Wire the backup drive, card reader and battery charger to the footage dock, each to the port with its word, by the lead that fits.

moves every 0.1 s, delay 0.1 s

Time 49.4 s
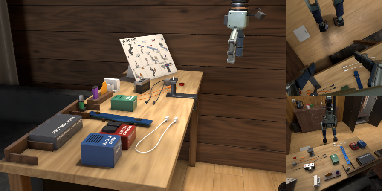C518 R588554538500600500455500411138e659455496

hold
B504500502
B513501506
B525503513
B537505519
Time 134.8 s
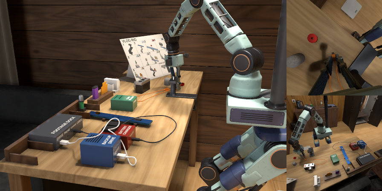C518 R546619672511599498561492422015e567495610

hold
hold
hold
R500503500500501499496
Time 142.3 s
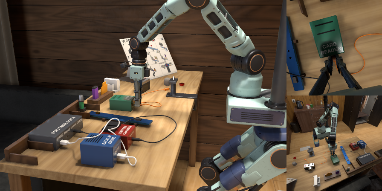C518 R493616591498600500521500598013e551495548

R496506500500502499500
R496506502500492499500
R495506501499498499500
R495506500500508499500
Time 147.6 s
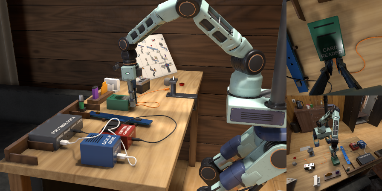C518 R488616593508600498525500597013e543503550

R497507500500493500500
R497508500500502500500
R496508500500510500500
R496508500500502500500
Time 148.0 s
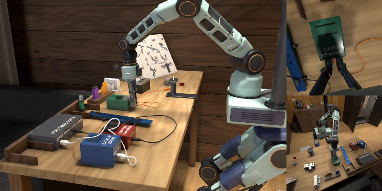C518 R488616593508600498523500597013e543503550

R496508501500492499500
R496508501500498500500
R495508501500507500500
R495508501500501500500
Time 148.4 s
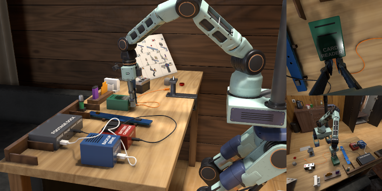C518 R488616593509600497523500597013e543503550

R494508501501492500500
R494508501501498501500
R494508501500508501500
R496508501500505500500
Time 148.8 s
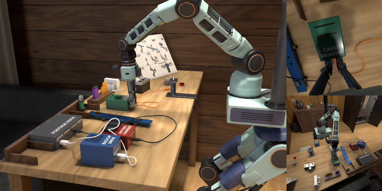C518 R487617593509600498523500597013e542503550

R496508501500497500500
hold
hold
R498505500
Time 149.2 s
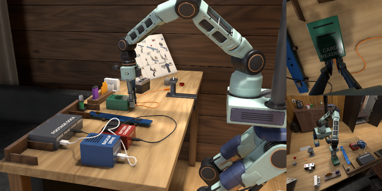C518 R487617593509600497525500597013e542504550

R499503500
R501502499
R502501499500499500500
hold
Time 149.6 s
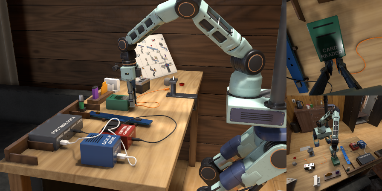C518 R487617593508600498525500597013e543503550

R501500499
hold
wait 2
R501501500500500500527
hold
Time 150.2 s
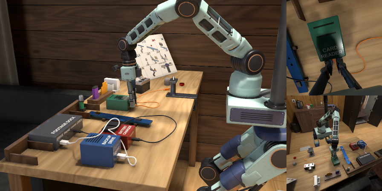C518 R487617593508600498524500597013e543503550

hold
hold
hold
hold
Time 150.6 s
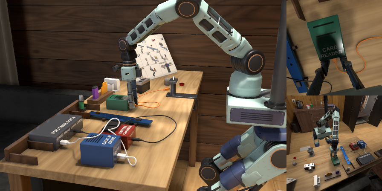C518 R488617592509600498524500597040e543503550

R499497500
R499491500
R501484500
R505478499
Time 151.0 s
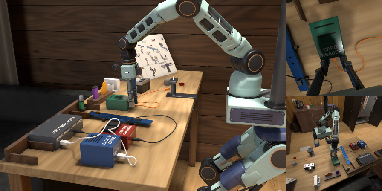C518 R487614592509600498524500597040e543502550

R507480497
R504488498
R501495500
hold
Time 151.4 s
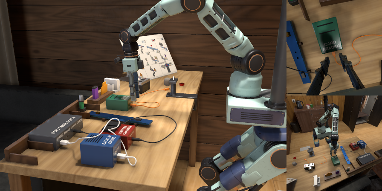C518 R490607592508600498524500597040e548498550

hold
hold
R511489525497494501508
R523479550494488502500
